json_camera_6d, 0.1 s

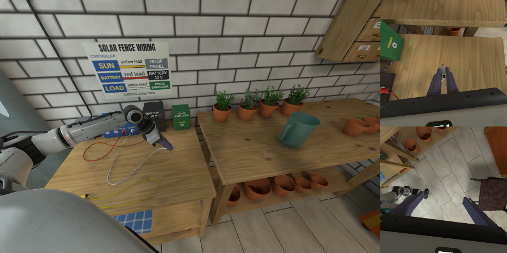R 558 241 66, 0 79 61, 87 30 -39, 128. L -105 106 656, 42 59 69, 40 56 -73, 13. Base. Head 30 38. Camera 1353, 0 -79 -61
{"right": {"position": [0.558, 0.241, 0.066], "rotation": [0.497, -0.531, 0.686, 0.868, 0.303, -0.394], "gripper": 0.128}, "left": {"position": [-0.105, 0.106, 0.656], "rotation": [0.814, -0.580, -0.003, 0.398, 0.562, -0.725], "gripper": 0.013}, "base": [0.000, 0.000, 0.000], "head": [0.521, 0.658]}

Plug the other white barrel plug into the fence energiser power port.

{"right": {"position": [0.558, 0.241, 0.066], "rotation": [0.497, -0.531, 0.686, 0.868, 0.304, -0.394], "gripper": 0.128}, "left": {"position": [-0.096, 0.089, 0.664], "rotation": [0.753, -0.652, 0.090, 0.529, 0.520, -0.671], "gripper": 0.000}, "base": [0.000, 0.000, 0.000], "head": [0.519, 0.659]}
